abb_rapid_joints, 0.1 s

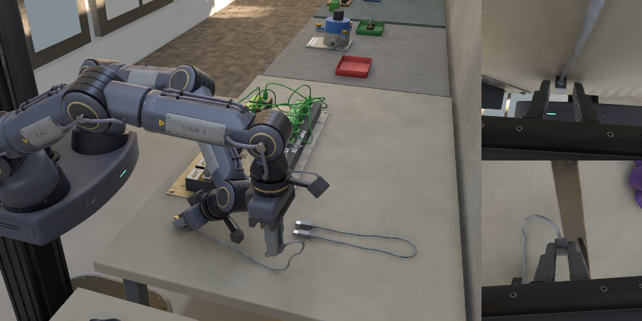R joints -3 61 -5 34 -16 81 7, 687 -235 166, 8 0 -100, -9 -100 0, 15. L joints -20 87 18 47 -20 108 25, 407 -45 19, -72 26 -64, -34 -94 0, 30. Torso joints 523. Base. Camera 855 -917 754, -28 82 -50, 95 32 0
T_ROB_R: MoveAbsJ [-3.1,60.6,-4.9,34.3,-16.2,80.7,6.9], vmax, fine, tool0;
T_ROB_R: g_MoveTo 14.9;
T_ROB_L: MoveAbsJ [-19.8,87.2,17.7,46.8,-20.3,107.9,25.2], vmax, fine, tool0;
T_ROB_L: g_MoveTo 29.9;
Set_torso [522.9];
Set_base [0.0,0.0,0.0];

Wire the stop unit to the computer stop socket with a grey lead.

T_ROB_R: MoveAbsJ [-3.1,60.7,-4.9,34.2,-16.2,80.7,6.9], vmax, fine, tool0;
T_ROB_R: g_MoveTo 0.0;
T_ROB_L: MoveAbsJ [-19.6,87.4,17.7,46.6,-20.3,107.6,24.8], vmax, fine, tool0;
T_ROB_L: g_MoveTo 0.0;
Set_base [-0.2,0.3,0.0];
